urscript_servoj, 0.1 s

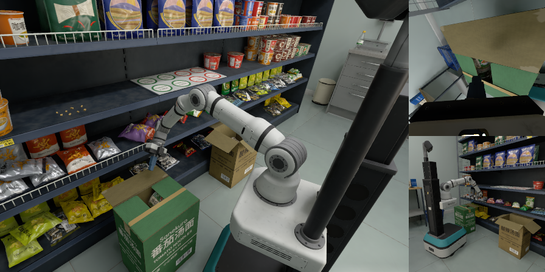R joints 15 71 69 42 72 -24, 658 -16 558, -16 71 -69, -35 -69 -63, 0. Torso joints 310. Base. Camera 70 710 1330, 33 -79 -52, -90 -43 8
servoj([0.2683, 1.2468, 1.1999, 0.7389, 1.2558, -0.4138])
rq_move(255)
set_torso([0.310])
set_base([0.000, 0.000, 0.0000])

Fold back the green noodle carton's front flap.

servoj([0.1182, 1.2127, 1.2489, 0.5020, 1.2051, -0.1236])
rq_move(254)
set_base([0.000, 0.000, -0.0001])
